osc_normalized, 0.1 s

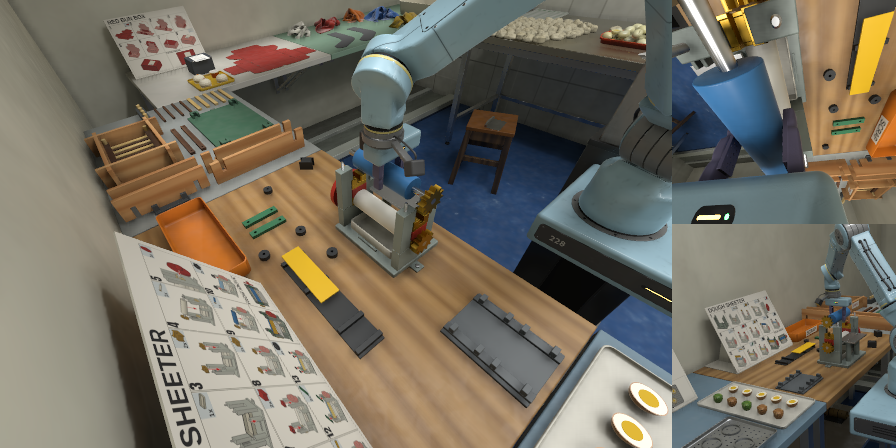R 477 -307 188, -1 -1 -100, 100 0 -1, 43. Base. Camera 816 19 539, -41 -59 -70, -78 62 -6

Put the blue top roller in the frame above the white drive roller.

[-0.002, 0.001, -0.077, 0.000, 0.000, 0.000, 0.06, 0.000, 0.000, 0.000]
